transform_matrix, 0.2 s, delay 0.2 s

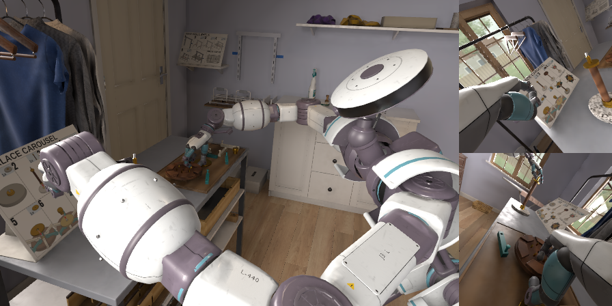R 690 -505 844, 15 18 -97, 62 75 23, 26, tips 25 26 134, 25 90 135, 9 55 93. L 912 201 1064, 24 -23 -94, -66 67 -33, 0, tips 45 -96 117, 40 -136 150, 7 -49 81. Base. Camera 538 864 1469, 0 -93 -37, -100 -1 4
right matrix: -0.772 0.618 0.148 0.690 0.635 0.752 0.176 -0.505 -0.002 0.230 -0.973 0.844; gripper: 0.026; thumb: 0.025 0.026 0.134; index: 0.025 0.090 0.135; middle: 0.009 0.055 0.093
left matrix: -0.712 -0.661 0.238 0.912 -0.702 0.672 -0.234 0.201 -0.005 -0.334 -0.943 1.064; gripper: 0.000; thumb: 0.045 -0.096 0.117; index: 0.040 -0.136 0.150; middle: 0.007 -0.049 0.081
base: 0.000 0.000 0.000

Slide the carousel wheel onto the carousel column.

right matrix: -0.772 0.618 0.147 0.690 0.635 0.752 0.176 -0.505 -0.002 0.229 -0.973 0.844; gripper: 0.009; thumb: 0.024 0.039 0.133; index: 0.026 0.078 0.135
left index: 0.040 -0.136 0.149; middle: 0.007 -0.050 0.081
